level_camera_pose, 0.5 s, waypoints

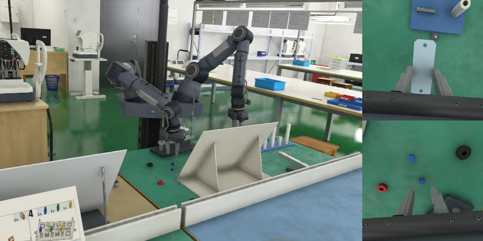R 1 568 1514, 6 97 25, -96 -1 27, 32. L 354 529 1817, 13 99 10, 60 0 -80, 39. Base. Camera 1389, 2 26 96, 100 -7 0
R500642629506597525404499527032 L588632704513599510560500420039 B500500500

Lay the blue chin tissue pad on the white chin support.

L548623681512599510564500423000
